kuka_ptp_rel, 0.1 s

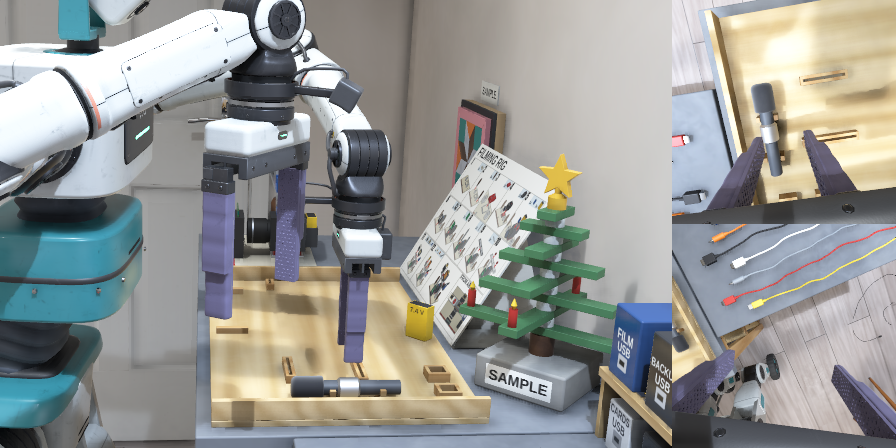R joints 132 82 -105 117 -71 111 -117, 330 -389 252, 0 0 -100, -42 -91 0, 128. L joints 106 -8 -114 73 -66 71 80, 442 -90 81, 0 0 -100, -11 99 0, 52. Torso joints 382. Base. Camera 381 -1282 535, 3 97 -24, 100 -2 5

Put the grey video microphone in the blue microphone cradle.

L: PTP_REL {A1 -0.48, A2 -1.24, A3 0.06, A4 -1.53, A5 0.06, A6 0.23, A7 -0.13}
